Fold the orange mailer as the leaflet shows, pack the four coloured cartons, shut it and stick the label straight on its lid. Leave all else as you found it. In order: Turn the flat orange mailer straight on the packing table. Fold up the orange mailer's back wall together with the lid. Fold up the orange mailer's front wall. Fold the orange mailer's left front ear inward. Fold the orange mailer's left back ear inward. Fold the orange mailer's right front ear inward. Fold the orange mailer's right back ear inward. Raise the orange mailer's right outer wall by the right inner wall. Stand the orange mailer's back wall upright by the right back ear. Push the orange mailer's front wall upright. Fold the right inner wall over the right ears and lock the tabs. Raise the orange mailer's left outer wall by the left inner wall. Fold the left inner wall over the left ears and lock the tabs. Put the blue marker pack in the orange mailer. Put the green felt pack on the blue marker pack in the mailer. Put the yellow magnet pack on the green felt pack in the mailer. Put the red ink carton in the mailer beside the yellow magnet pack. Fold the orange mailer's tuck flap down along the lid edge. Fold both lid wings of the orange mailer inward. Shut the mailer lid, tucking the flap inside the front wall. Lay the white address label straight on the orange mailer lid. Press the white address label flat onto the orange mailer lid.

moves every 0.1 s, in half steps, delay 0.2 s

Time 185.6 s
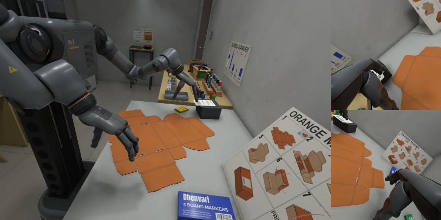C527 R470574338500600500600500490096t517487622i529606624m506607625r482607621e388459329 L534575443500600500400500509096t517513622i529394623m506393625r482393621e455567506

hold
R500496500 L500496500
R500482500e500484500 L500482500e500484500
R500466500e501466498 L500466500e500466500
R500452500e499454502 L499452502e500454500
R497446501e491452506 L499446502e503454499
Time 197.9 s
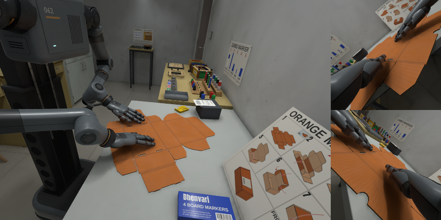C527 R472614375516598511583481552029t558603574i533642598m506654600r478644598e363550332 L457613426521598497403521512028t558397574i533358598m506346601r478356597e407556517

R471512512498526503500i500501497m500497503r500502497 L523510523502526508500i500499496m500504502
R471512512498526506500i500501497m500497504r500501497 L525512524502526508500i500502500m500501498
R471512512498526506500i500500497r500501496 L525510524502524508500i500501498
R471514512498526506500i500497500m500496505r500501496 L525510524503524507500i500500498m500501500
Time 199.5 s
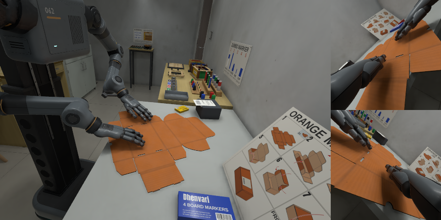C527 R462611380518598503597482516025t558603574i533642596m506646608r478645597e342556369 L467609435515598491414518547028t558397574i533357596m506349603r478358599e420540535

R545490410499486502500r500502497 L438490517501464503500m500499499
R549494405499484502500m500505494 L436494517501462503500m500499499
R549494405500484500500 L437496518502464501500m500499498
R549494405500486500500 L440498515502466501500m500500499
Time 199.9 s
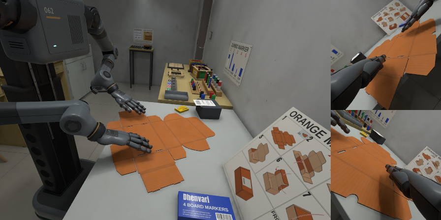C527 R470606362516599504595484525027t558603574i533643597m506651604r478642600e350555349 L455604439515599495405516525028t558397574i533357597m506347602r478356597e411542535

R546496408502486501500e557462425 L452510511501474503500m500499499e459516482
R544498416502486501500r500503497 L474530507501484503500m500498498e481512485
R534510434500490500500 L492536504502494501500
R520530463r500503497 L496522502m500499498
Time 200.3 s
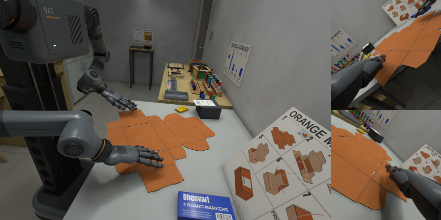C527 R481605342515599506592484536028t558603574i533643597m506653601r478642600e363547329 L443605442515599498401515503028t558397574i533357597m506348603r478356597e398546532

R506534487499498502500r500502497 L497506501
R499518497 Lm500501500
R500504500500500500500 L500500500m500501501
Rr500501498
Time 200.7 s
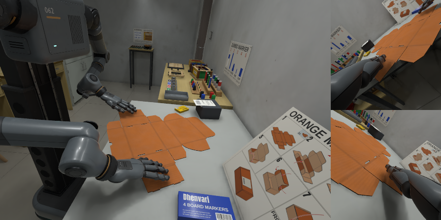C527 R485610335514599506591485539028t558603574i533643597m506653601r478644598e370544324 L443609442514599499401514502029t558397574i533357597m506346600r478356597e397547531

Rr500501498
Rr500502497
R497502501r500502497 L500502500
R499514502501500498500 L497514501
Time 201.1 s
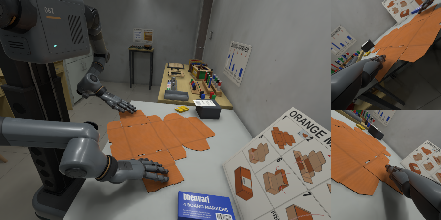C527 R485610335514599506591485539028t558603574i533643597m506653601r478642600e371545324 L443609442514599499401514502028t558397574i533357597m506347601r478356597e398547531

R501526503502500497500 L497528501
R502528501 L497530501
R502524501501500498500 L499526502
R501520503 L499518502r500501501
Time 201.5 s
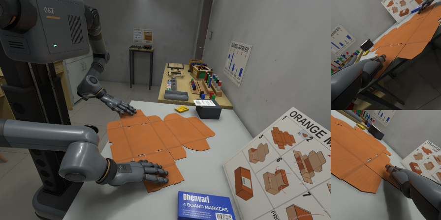C527 R485613335516598507590483539029t558603574i533643597m506654600r478643599e371545325 L442613442515599499401515502030t558397574i533357596m506345599r478355596e397547530

R502514501499500504500m500498503r500502498 L502510501
R500512500r500502498 L502510501
R502514501m500497504r500501498 Lm500505506r500503504
Rm500496505r500501498 L501512503m500505507r500504504
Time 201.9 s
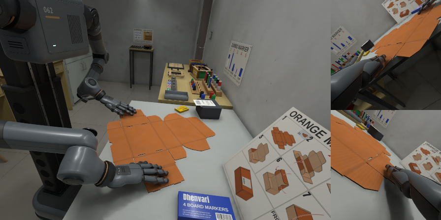C527 R485615335519598507590480539030t558603574i533643596m506655599r478645597e371546326 L442614442518598499402518502031t558397574i534355594m506343597r478354594e397548529

R502514501r500501498 Li500503503m500506507
Ri500498502m500495506r500498500 L501512503m500507508
Ri500498503m500494506r500498502 Li499504504m500506507r500504505
Ri500497503m500494507 L499514502m500508509
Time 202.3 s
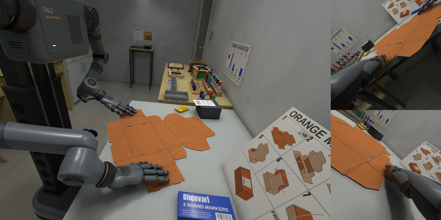C527 R485615335520598508590479539031t558603574i534644595m506656598r478646594e371546326 L442614442518598499402519502031t558397574i534356595m506344597r478354595e397548529

Ri500497503m500493507r500502499
R496512499i500498502r500500501 L501514503i499504504m500509510r501505505
R484514502497506508500i500497503m500493508r500498503 L506514509501506510500i499504505m500509510r501505506
R470516502497512508500i500497504m500494507r500498503 L514514519501512510500m500509510
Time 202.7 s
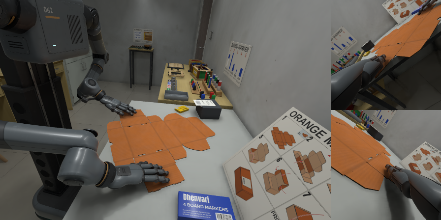C527 R485615335520598508590479539030t558603574i533644595m506655598r478646594e371546326 L442614442519598499402519502030t558397574i533356595m506344598r478354595e397548529

R460516502499514509500m500494507 L519514525499514512500i499504505m500509510
R460516502499514509500i499496505m500493508r500498502 L524514525501514513500m500509511
R460518502499514509500r500497503 L525516524501514513500i500503504m500510511
R461518501497514508500m500492509 L525516524501514513500
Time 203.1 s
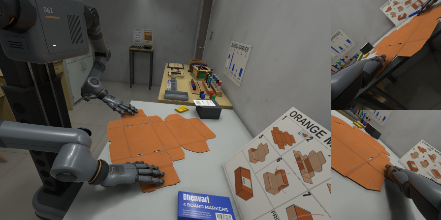C527 R480615336520598507593479531030t558603574i533644595m506656598r478646595e365547329 L445614445520598498403520510029t558397574i533358597m506346600r478356598e399545533

R471518500i499495505 L517516518500510514500i500502503m500509509
Rm500491510 Lm500508508
Ri499495506m500491510r500497503 Lm500509509r500502502
Rm500491511 Lm500510510
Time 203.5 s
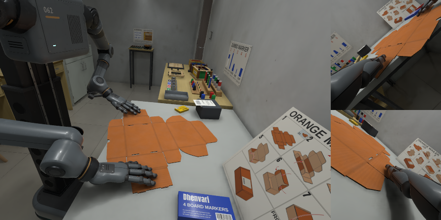C527 R474616336521598504595478524030t558603574i533644595m506655598r478645595e357549334 L448613448520598496404520519028t558397574i533358598m506346601r478357598e403540538

R493518500501502510500i499495506m500490511r500497503 L506516506i500502501
R476518503499510512500m500489512r500497504 L517516514503506514500i500502502r500502502
R455520506499518512500m500488512r500497504 L532516524503516514500i500501500r500502501
R443520510501522510500i499495506m500489512 L541516529503520514500r500501501
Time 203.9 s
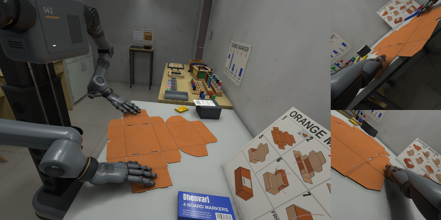C527 R474615336522597505595478522030t558603574i533643596m506655599r478645596e357549334 L449613448520598495404520520028t558397574i533359599m506347601r478357598e403539538

R441520513501522510500i499494506m500488512 L541516529503520514500i500500499
R442520515499522512500i499495505m500488512 L542516528503522514500i500500499r500500501
R442522515499522512500 L544516524506522513500i500500498
R444522516499522512500m500488512 L545516523506520513500i500500498r500501500
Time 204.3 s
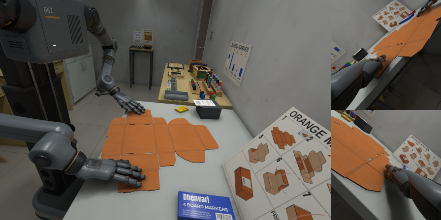C527 R464615339523597502597477507029t558603574i533642597m506654600r478644597e347552346 L456613453519598493408520534027t558397574i533359599m506347601r478357598e409532543

R446520517501522513500 L543516522504520512500i500499497r500501500
R462520511501514513500m500487513 L529516517504512512500i500499496r500500499
L515516510i500498495r500501501
Li500498494
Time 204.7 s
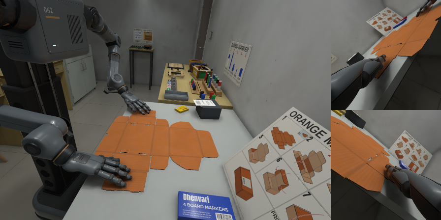C527 R454615342522597498597477492029t558603574i533642597m506654600r478644597e338552363 L464613456518598490415520549028t558397574i533358598m506347601r478357598e414525547

Li500499497
Rm500486513 L506512506i500501502
R498504499 L509498504
R503486499m500486514 L514480500i500502504r500501502
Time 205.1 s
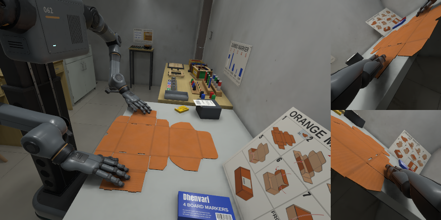C527 R453615342523597498597477492029t558603574i533642597m506654600r478644597e337552366 L465613456517598490416520550029t558397574i534357593m506347601r478357597e415524547

R509468516502502508500r500499501 L529462493506494513500i500502503r500499499
R512456539502500501500i500501499m500489510r500501498 L544452484506492513500i500500501m500506506
R520462568500500493500i500504496m500495504r500502497e500502543 L565460474504488512500m500498498e562498483
R525476589499498487500m500506495e498502542 L584476464506484513500i500499499m500493493r500499499e573516467
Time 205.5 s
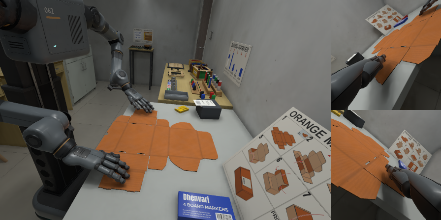C527 R455610344520598498598480491021t558603574i533638601m506643612r478642600e337552366 L469607455512599493413514548023t558397574i533359597m506355610r478357598e418522547

R529486601500498486500m500509492e500500536 L597486459504482515500m500492492e576524454
R529488601500498486500i500501499m500509491e502500533 L598488457504482515500m500494494
R527490600500498486500m500507492e506502535 L597488459504482515500
R527490600500498486500e508502542 L597486459504482515500
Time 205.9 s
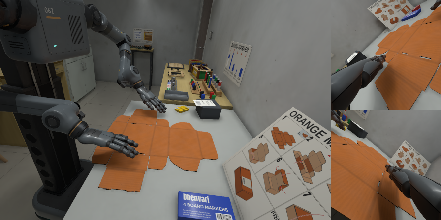C527 R460605363529596498595471493025t558603574i533642597m506647608r478644597e336553375 L486602448503600496408504538027t558397574i533358597m506349604r478356597e432523541

R527490600498498484500m500503497e511500548 L594488459506484513500
R526490594498498484500e512498554 L597488459504484512500
R517492562501498488500e509500537 L597488459504482512500
R506496523e504500512 L597486459504482512500
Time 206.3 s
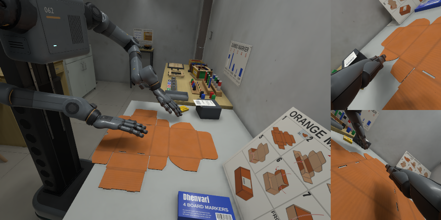C527 R466602385539592497592461494028t558603574i533643597m506653601r478644597e338553384 L507599439491600500404492527028t558397574i533358596m506347602r478356597e448527529

Re501500498 L595486458504484512500
L597486459504484512500
R499502497 L598488461505482511500
L595488462505482511500
